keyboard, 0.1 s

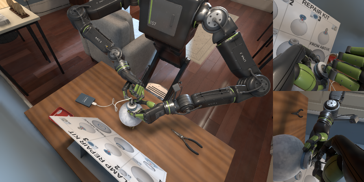R 6 524 326, -14 51 -85, 96 -12 -23, 0, tips 18 36 107, 19 53 109, 7 45 62, -10 43 56, -22 42 51. L 13 553 321, -82 34 46, 51 7 86, 29, tips 14 -17 124, 15 -76 125, 6 -45 63, -10 -43 56, -22 -42 51. Base. Camera 699, 4 80 60, 100 -5 0

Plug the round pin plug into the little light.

R> f2 L> x15
